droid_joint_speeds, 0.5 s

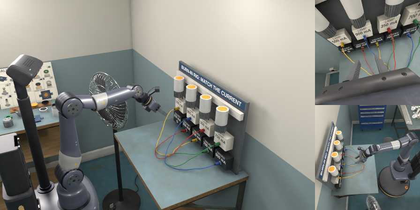R joints -11 14 77 -12 45 16, 604 76 1122, 72 -1 -70, 0 -100 1, 45. Torso joints 394. Base. Camera -15 -1159 1901, 38 80 -47, 90 -43 -1

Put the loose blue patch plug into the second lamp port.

[-0.02, -0.11, 0.08, 0.00, 0.05, 0.01, 0.59, 0.000, 0.000, 0.000, 0.000]
